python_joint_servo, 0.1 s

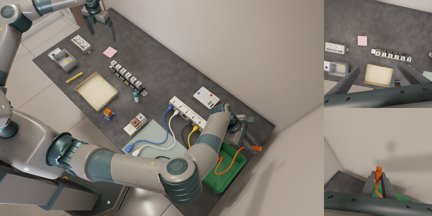R joints -8 119 -18 95 68 -72 110, 427 -870 294, -5 -75 -66, -100 7 0, 21. L joints 110 13 -97 66 -71 95 -127, 704 54 325, 0 0 -100, 0 -100 0, 128. Torso joints 695. Base. Camera 49 -611 1202, 39 19 -90, 41 -91 -1
right.servo_j([-0.143, 2.076, -0.310, 1.650, 1.180, -1.263, 1.916])
right.gripper.move(0.021)
left.servo_j([1.913, 0.224, -1.701, 1.149, -1.247, 1.659, -2.222])
left.gripper.move(0.128)
torso.move(0.695)
base.move(0.000, 0.000, 0.000)

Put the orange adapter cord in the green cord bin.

right.servo_j([-0.153, 1.979, -0.345, 1.657, 1.172, -1.193, 1.955])
right.gripper.move(0.000)
left.servo_j([1.912, 0.225, -1.701, 1.151, -1.247, 1.658, -2.221])
